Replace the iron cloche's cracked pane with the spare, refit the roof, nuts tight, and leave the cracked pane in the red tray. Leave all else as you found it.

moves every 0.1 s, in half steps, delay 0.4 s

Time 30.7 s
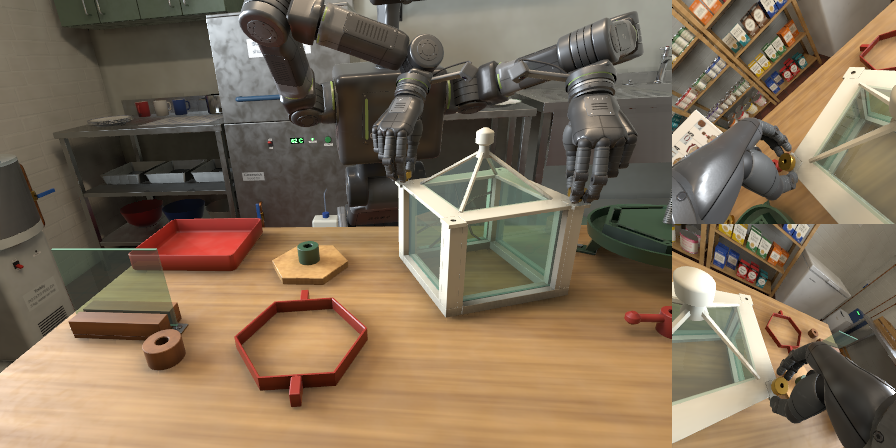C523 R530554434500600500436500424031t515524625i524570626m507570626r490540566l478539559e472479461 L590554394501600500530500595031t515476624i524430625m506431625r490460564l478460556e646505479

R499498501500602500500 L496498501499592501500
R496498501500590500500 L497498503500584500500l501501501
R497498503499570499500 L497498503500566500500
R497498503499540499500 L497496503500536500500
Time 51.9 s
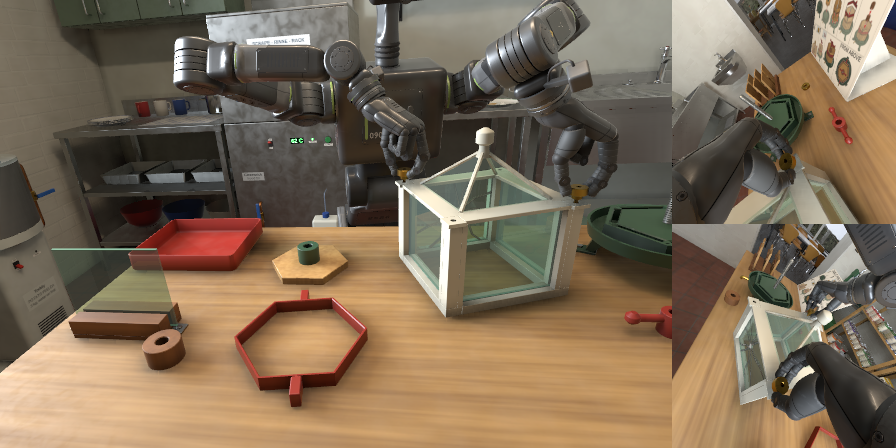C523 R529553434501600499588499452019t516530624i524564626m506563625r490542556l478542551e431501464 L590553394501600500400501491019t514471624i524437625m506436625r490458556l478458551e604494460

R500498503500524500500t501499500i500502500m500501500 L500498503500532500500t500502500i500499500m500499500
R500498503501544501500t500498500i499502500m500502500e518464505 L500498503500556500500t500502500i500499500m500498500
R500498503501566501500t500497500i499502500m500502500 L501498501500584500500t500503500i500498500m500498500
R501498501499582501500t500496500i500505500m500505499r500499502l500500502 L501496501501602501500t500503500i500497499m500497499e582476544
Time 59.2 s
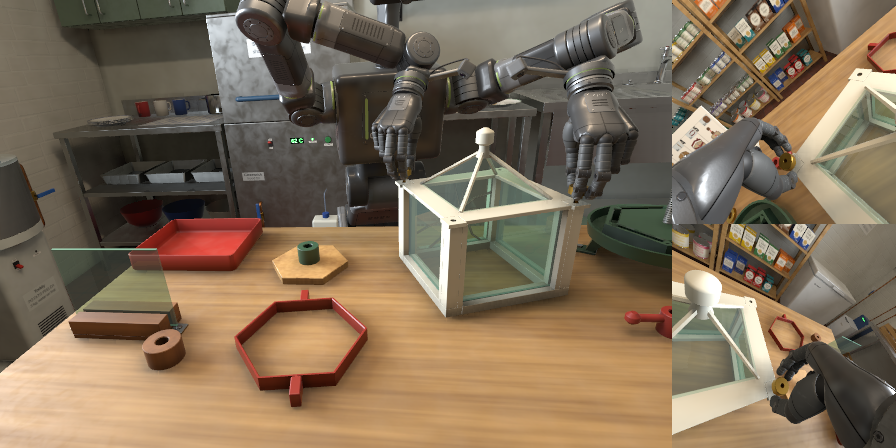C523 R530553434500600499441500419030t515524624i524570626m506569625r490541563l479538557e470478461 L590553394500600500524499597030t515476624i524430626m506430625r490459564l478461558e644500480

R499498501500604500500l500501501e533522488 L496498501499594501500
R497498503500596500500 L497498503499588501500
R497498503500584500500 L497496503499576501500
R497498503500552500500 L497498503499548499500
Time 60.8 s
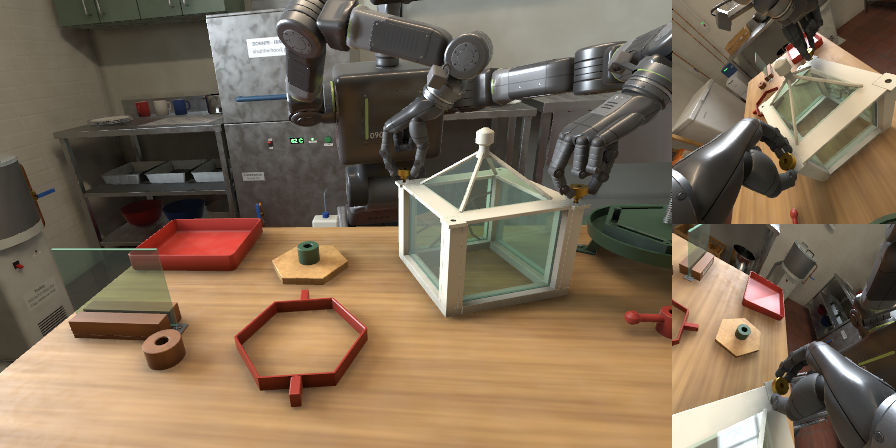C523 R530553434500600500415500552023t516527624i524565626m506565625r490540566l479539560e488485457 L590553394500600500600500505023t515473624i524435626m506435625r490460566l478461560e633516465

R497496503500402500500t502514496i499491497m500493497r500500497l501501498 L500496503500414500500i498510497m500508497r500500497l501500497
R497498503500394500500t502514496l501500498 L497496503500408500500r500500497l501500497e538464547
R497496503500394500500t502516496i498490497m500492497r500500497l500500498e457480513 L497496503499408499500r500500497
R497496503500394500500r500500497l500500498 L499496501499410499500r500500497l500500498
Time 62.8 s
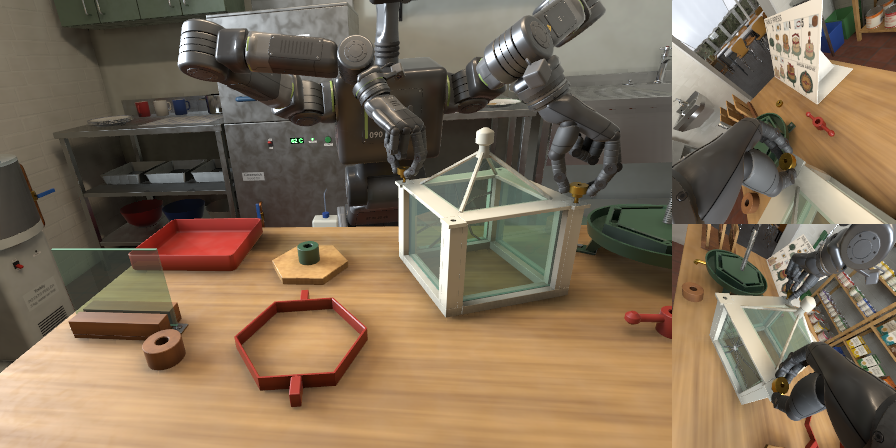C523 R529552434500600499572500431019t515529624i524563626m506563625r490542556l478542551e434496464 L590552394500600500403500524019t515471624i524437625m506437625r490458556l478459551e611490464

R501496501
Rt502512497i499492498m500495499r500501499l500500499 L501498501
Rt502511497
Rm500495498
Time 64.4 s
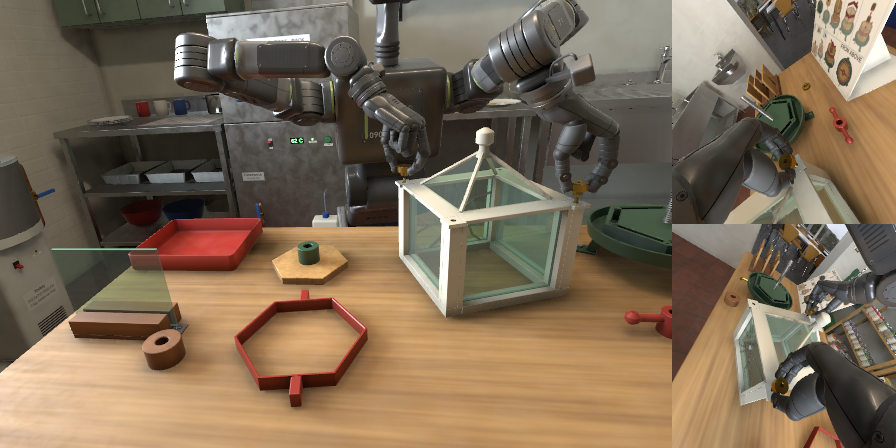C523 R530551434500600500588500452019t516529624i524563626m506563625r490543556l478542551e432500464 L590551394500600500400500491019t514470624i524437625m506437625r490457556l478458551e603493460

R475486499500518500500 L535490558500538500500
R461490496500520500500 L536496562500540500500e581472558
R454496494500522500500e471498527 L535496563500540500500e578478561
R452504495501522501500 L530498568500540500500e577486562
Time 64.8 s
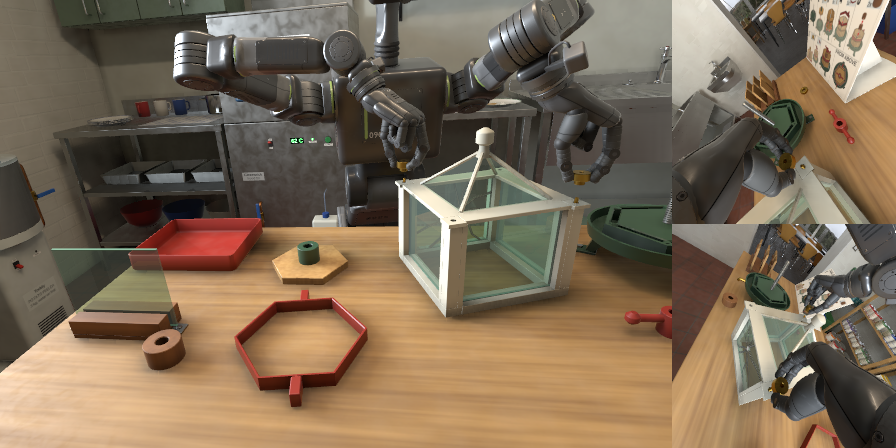C523 R529549434500600500587500451019t516529624i524563626m506563625r490543556l478542551e432498465 L591548396500600500400500498019t514470624i524437625m506436625r490457556l478458551e608489464

R458508496500522500500 L526496569500540500500e576492564
R466518496500524500500 L522498570501540501500e574506559
R475524496499524501500 L515498568501538501500e576524552
R482532498500522503500 L509498568500538500500e570528552
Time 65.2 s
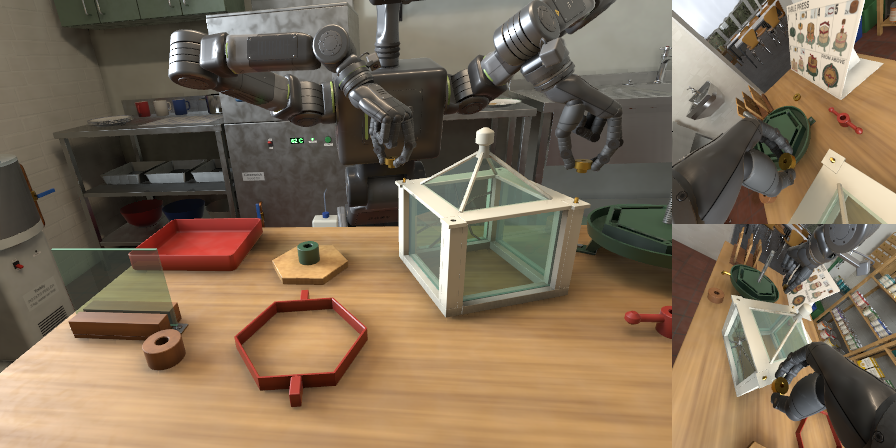C523 R524547433501600500580499440019t516529624i524563626m506563625r490543556l478542551e427498469 L598547407500600500403500524019t514470624i524437625m506436625r490457556l478458551e624483475

R486536499500522500500 L505498570500540500500
R487542501500522500500 L497498571501540499500
R489542500500524500500 L492500570503540500500t503484495m500508497e554540546
R493544501500524500500 L491508563500540500500
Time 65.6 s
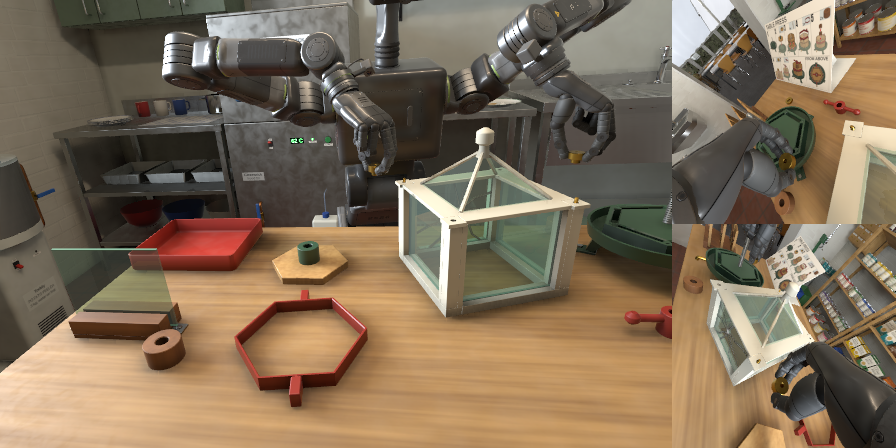C523 R515550432501600500568499427019t516529624i524563626m506563625r490543556l478542551e423498473 L603547422500600500415500553019t514470624i524437625m506436625r490457556l478458551e640484487

R496548501500524500500 L494518555500540500500
R499548501499522501500 L494528544500538500500
R499550501499522501500 L493536537501538501500
R499552501500522500500 L495544530501540501500
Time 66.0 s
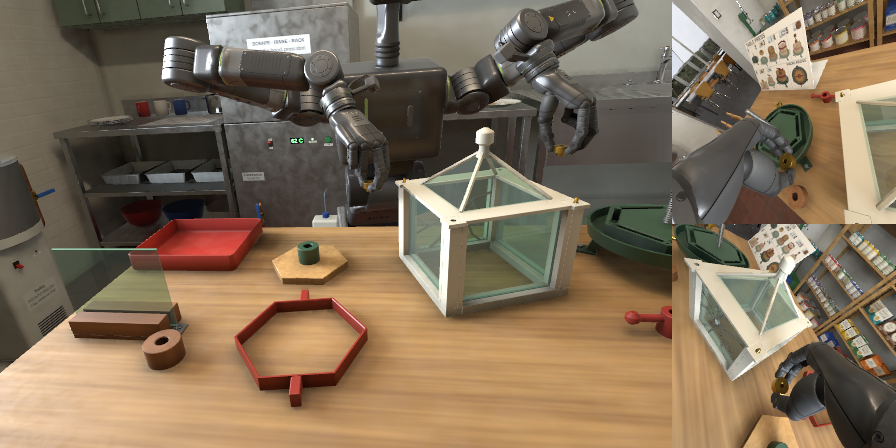C523 R512558431500600500556500417019t516529624i524563626m506563625r490543556l478542551e422500472 L603547436500600500433500574019t514470624i524437625m506437625r490457556l478458551e651489498

R499552501500522500500e521514475 L496550523500540500500
R499550501500524500500 L498554518500540500500
R500550503500524500500 L498560513500540500500
R500552503500524500500 L498564510500540500500
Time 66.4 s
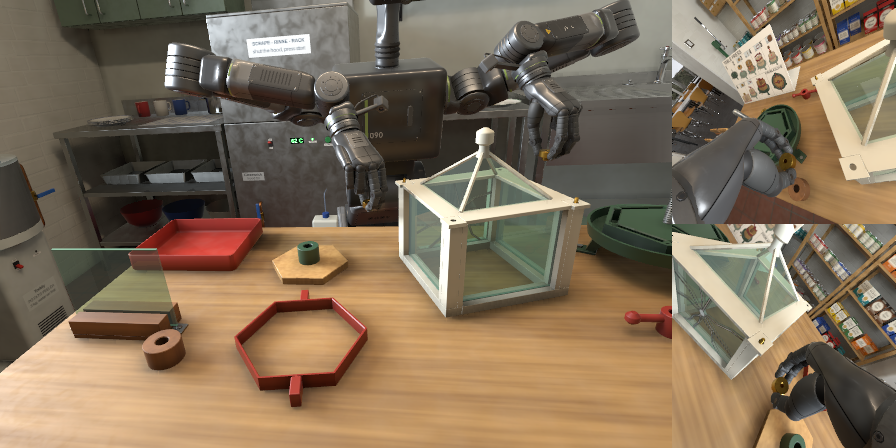C523 R512569431500600500542500409019t516529624i524563626m506563625r490543556l478542551e425503468 L601552445500600500455500589019t515470624i524437625m506437625r490457556l478458551e660498505

R499552501500522500500 L498566504500538500500
R499548501500520500500 L500568503500538500500
R499542501500518500500 L499570501500540500500
R499532501499516501500 L500572503499540501500e510548526
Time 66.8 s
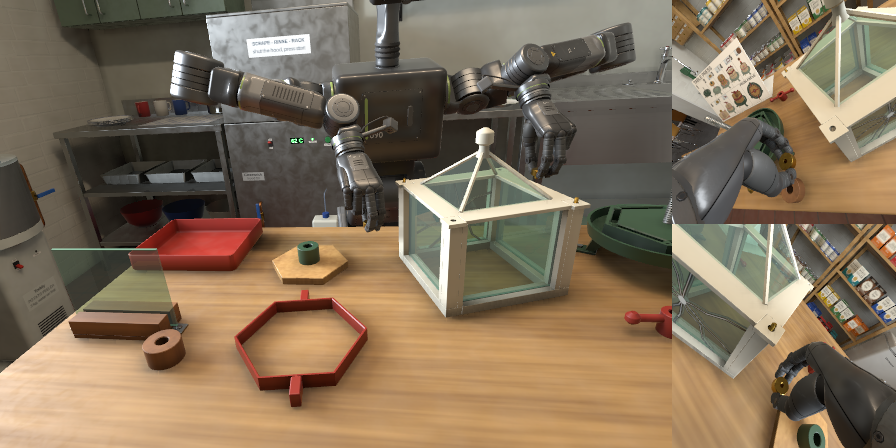C523 R512578431500600500529500404019t516529624i524563626m506563625r490543556l478542551e429507463 L601562448500600500479500598019t515470624i524437625m506437625r490457556l478458551e666509512

R499524501499512501500e510514488 L500568503499538501500e508542520
R499518501e507510493 L500562503500534500500t501484495m500507497e507534513
R499512501499504499500e507504496 L499550501500530500500
R497514503 L499540501500520500500
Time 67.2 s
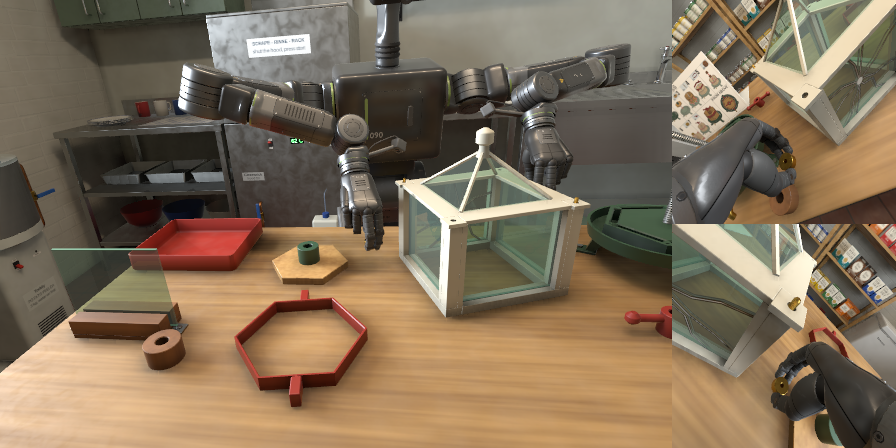C523 R512589431500600500513500401019t516529624i524563626m506563625r490543556l478542551e434513458 L601578449500600501509499600019t515470624i524437625m506437625r490457556l478458551e669519517

R499510501 L499526501499510501500
R499508501 L499518501499504501500
R497506503t500512497m500496499 L499514501
R499502501 L499508501
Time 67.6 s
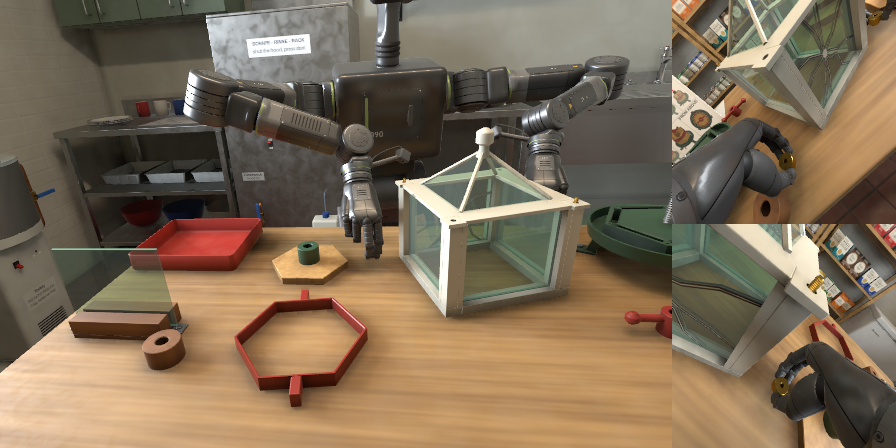C523 R512593431500600500507500400019t516529624i524563626m506563625r490543556l478542551e436516456 L601589449500600501531499595019t515470624i524437625m506437625r490457556l478458551e670526520

R499500501
hold
hold
hold
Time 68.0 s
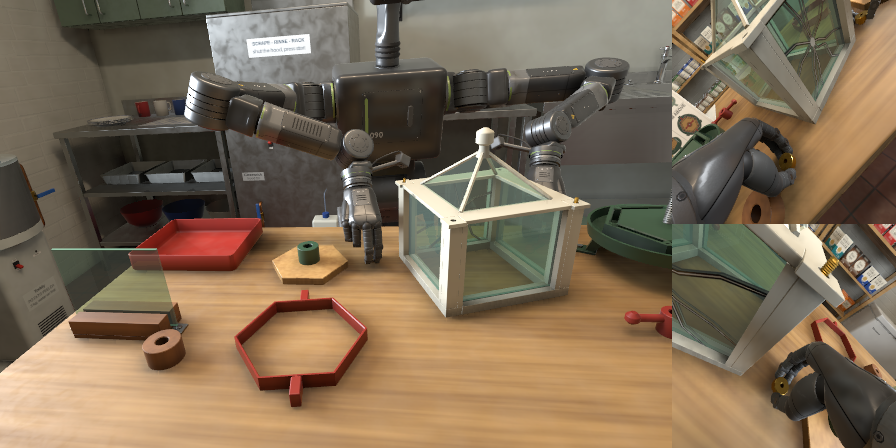C523 R512596431500600500506500400019t516529624i524563626m506563625r490543556l478542551e437517455 L601596449500600500538500593019t515470624i524437625m506437625r490457556l478458551e670527520

hold
R496500501t503512497 L496498498
hold
hold
R497500500t502513496
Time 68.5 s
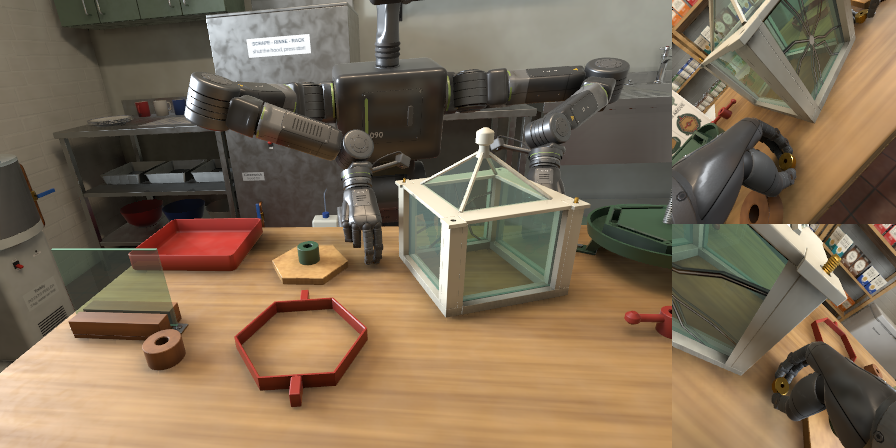C523 R512596431500600500506500400019t515529624i524563626m506563626r490543556l478542551e437517455 L601596449500600500538500593019t515471624i524437625m506437625r490457556l478458551e670527519

Rt502515496i498492497m500495498
Rt502516495i498491497m500494497
R499500501t501508498i499495499m500497499 Lt500492498i499505499m500503499
Rt500499500i501500500m500500501 Lt500499500i500501500m500501500
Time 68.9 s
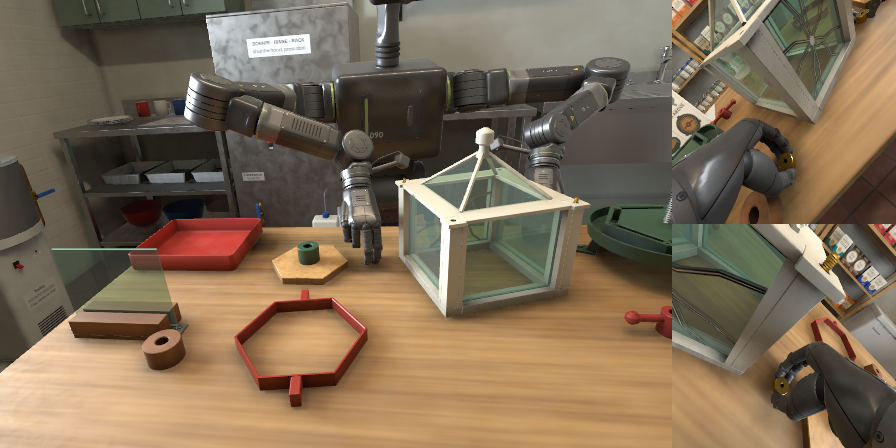C523 R512596431500600500506499400019t516529624i524563626m506563625r490543556l478542551e436518455 L601596449500600500538500593019t515471624i524437625m506437625r490457556l478458551e670527519

Ri500501500m500501500 Lt500501500i500499500m500499500
Rt500499500i500502500m500502500 Lt500501500i500498500m500498500
R499498501t500498500i500502500m500503500 L499492501t500501500i500497500m500497500
R499494501t500497500i500503500m500503500 L499482501t500502500i500497500m500497500
R499488501t500494500i500507500m500506500r500499504l500499503 L497462503t500507500i500492500m500493500r500501504l501502502
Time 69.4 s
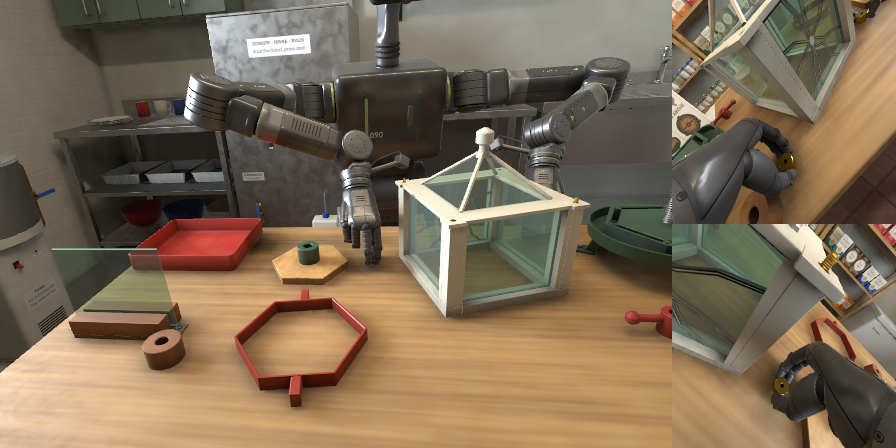C523 R512596431500600500506500400021t515527624i524564626m506563626r490543556l478542551e436518455 L601596449500600500538500593021t515472624i524436626m506437625r490457556l478458551e669527519

R500480503t500496500 L499442501m500493500l500501502
R500474503t500498500i499504500r500498507l501498506 L499420501499498499500r500502507l501502506
R499470501r500499504l501499503 L499402501l500500504
R497466503500498500500i500500499r500500504 L497390503497496500500r500500504l500500502
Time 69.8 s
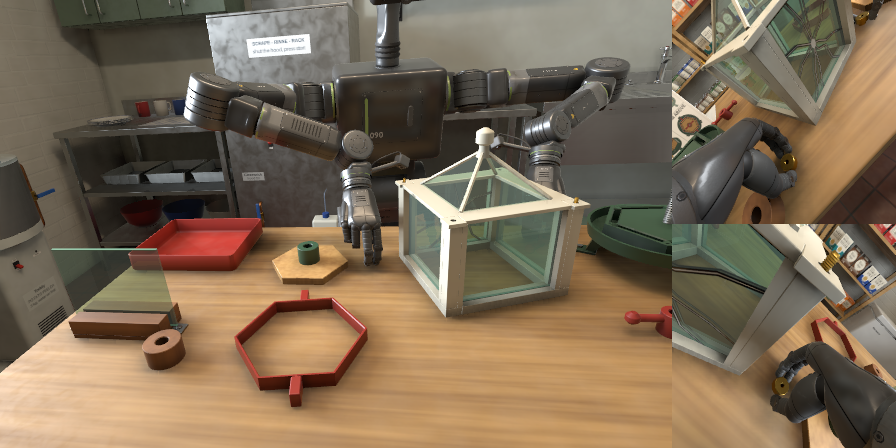C523 R512596431500600500506500400027t515525624i524567626m506567626r490543556l478542551e436518455 L601594449500600500538500593027t514474624i524433626m506433625r490457556l478458551e670527519

R497462503r500500502l500500502 L499386501499496501500r500500502l500500502
R498456504500498500500r500500502 L497384503499496501500r500500502
R500450506500498500500r500500502 L499384501e493466493
R498444507500498500500r500500502l500500502 L499386501500496500500r500500501l501500501
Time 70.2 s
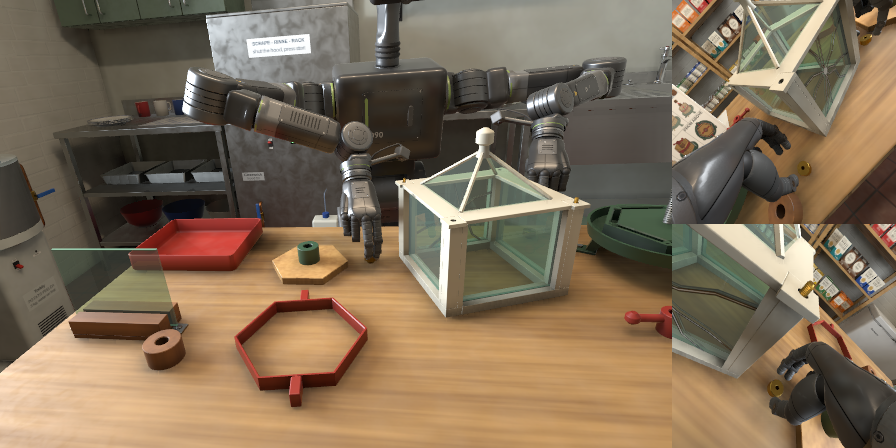C523 R512591431500600500506500400035t515522624i523572626m506571626r490541562l478539556e436515456 L601578449500600499537501593038t514480624i524426626m506427625r490460563l478460556e670525522

R498442507500498500500r500499501 L497384503l501500501
R498444507500498500500l501500501 L492388500497496500500
R498444507500496500500 L486388491497496500500
R498442507 L472396479497496500500l500501501e476434460
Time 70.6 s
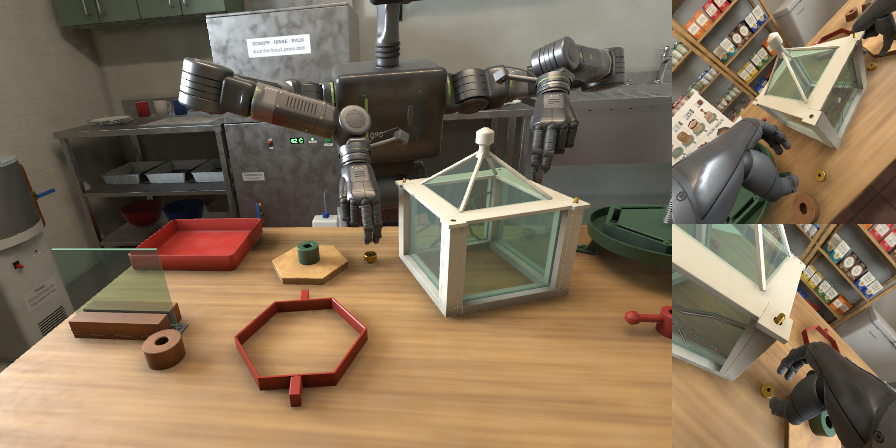C523 R512583431500600500508500400034t515522624i524572625m506571626r490541565l478539558e434510458 L601556449499600498534502594039t514480624i524426626m506427625r490459565l478460558e670521522

R498442507500498500500e494466520 L456406464499496501500e465422448
R498442507500498500500e494466520 L438428451499494501500
R498442507e491470519 L424452439499494501500
R497444506500498500500e492476518 L416474433497496500500
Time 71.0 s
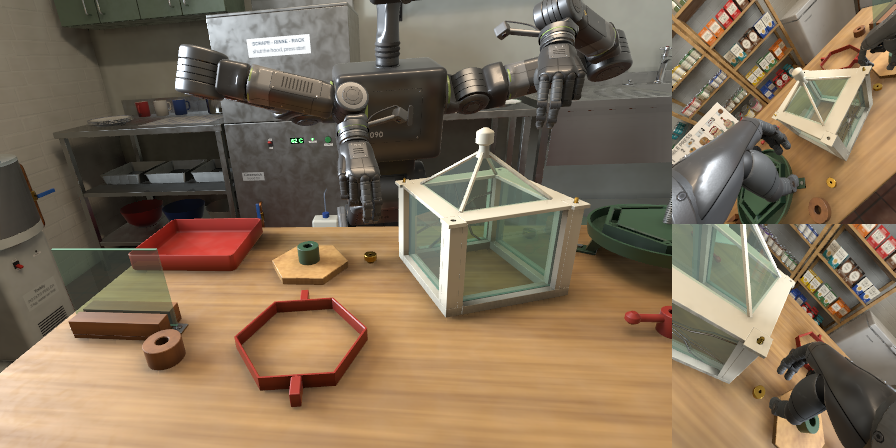C523 R512573432500600500510500400034t515522624i524572625m506571626r490540566l479539559e432504462 L600536448499600497532503595039t514480624i524426626m506427625r490459566l479460559e668512518

R498446507e494476517 L415490429497496500500
R500448506500498500500e491478517 L415498429497496500500
R501454507500498500500e497480514 L415504429496496501500
R500464506500498500500 L419512433496496501500
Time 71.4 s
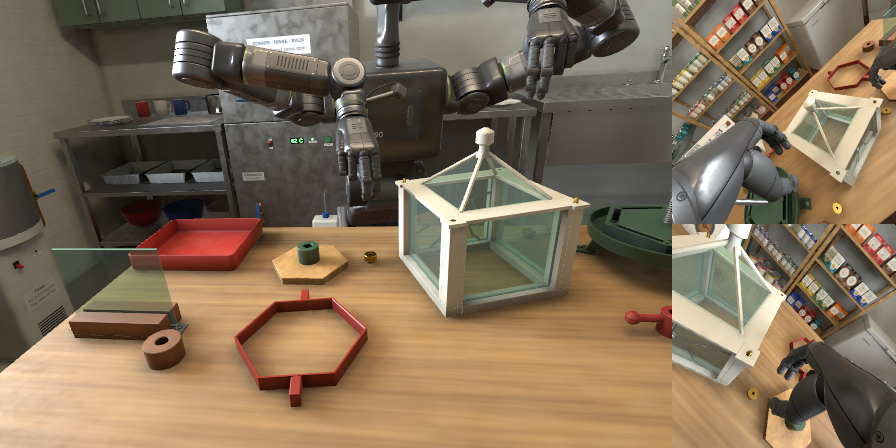C523 R512560434500600500511500401034t515522624i524572625m506571626r490540566l479539559e431498465 L587521437499600496528504596039t514480624i524426626m506427625r490459566l478461560e659497506

R500470506 L426520438496496501500
R498476504500498500500 L445526456
R500484503 L470526476499498501500
R500490503 L489518494499498501500
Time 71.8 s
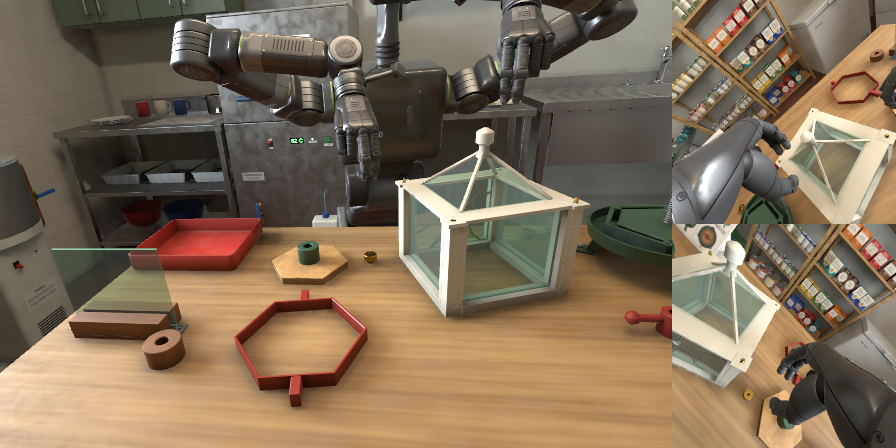C523 R512551435500600500512500401034t515522624i524572625m506571626r490540566l479539559e430494469 L570521422499600495526505597039t514480624i524426626m506427625r490459566l478461560e646487491

L499508501
hold
R501498501
hold
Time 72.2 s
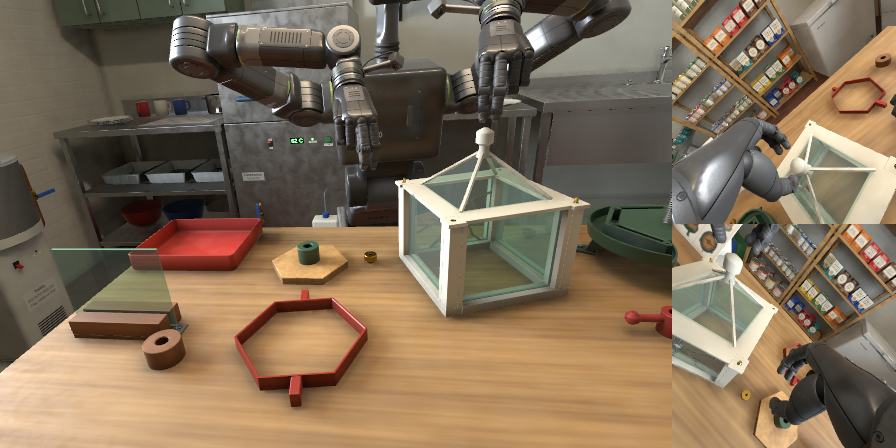C523 R511547435500600500513500401034t515522624i524572625m506571626r490540566l479539559e429492470 L560525414499600494524506597039t514480624i524426626m506427625r490459566l478461560e636486481

hold
hold
L503498503
R503496503
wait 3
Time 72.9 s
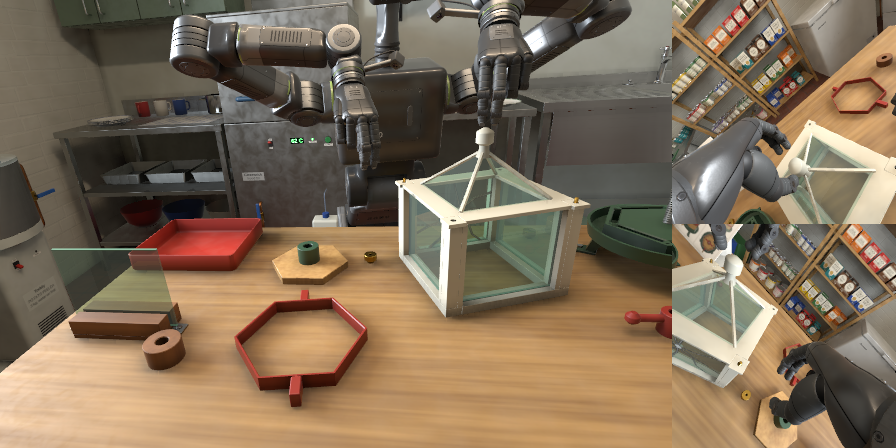C523 R512547435500600500513500401034t515522624i524572625m506571626r490540566l479539559e429492470 L560527414498600494523507597039t514480624i524426626m506427625r490459566l478461560e635486480

L500510503
L499524501
L500542500
L500550500
